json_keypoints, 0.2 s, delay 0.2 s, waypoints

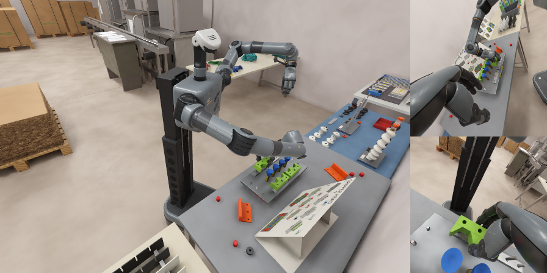R 467 -27 141, 2 -20 -98, -90 42 -10, 38, tips 17 20 123, 26 75 125, 6 75 124, -14 42 56. L 451 378 409, 0 0 -100, -34 94 0, 47, tips 17 -15 124, 26 -78 124, 6 -78 125, -13 -40 66. Base. Camera 483 -861 898, -33 72 -61, 90 43 2
{"right": {"points": [465.3, -2.9, 258.0, 493.4, -39.3, 143.4, 440.9, -14.9, 137.6], "thumb": [16.8, 20.2, 123.3], "index": [26.1, 74.6, 124.6], "middle": [5.6, 75.2, 124.4], "ring": [-13.5, 42.4, 56.4]}, "left": {"points": [450.3, 378.9, 529.3, 439.4, 409.9, 409.1, 461.9, 347.0, 409.4], "thumb": [16.9, -15.0, 123.5], "index": [26.4, -78.2, 124.4], "middle": [5.6, -78.4, 124.5], "ring": [-13.1, -39.8, 66.4]}, "base": [0.0, 0.0, 0.000]}

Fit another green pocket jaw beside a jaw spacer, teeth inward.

{"right": {"points": [464.4, -2.1, 251.7, 487.2, -36.1, 136.8, 447.5, -17.9, 131.9], "thumb": [20.5, 51.0, 113.6], "index": [25.1, 57.9, 120.8], "middle": [5.6, 58.9, 119.4], "ring": [-13.3, 41.5, 57.1]}, "left": {"points": [449.8, 378.2, 529.8, 438.9, 409.3, 409.7, 461.4, 346.5, 410.0], "thumb": [16.1, -14.5, 123.5], "index": [26.1, -78.1, 124.4], "middle": [5.6, -78.1, 124.5], "ring": [-13.3, -39.7, 66.5]}, "base": [0.0, 0.0, 0.001]}
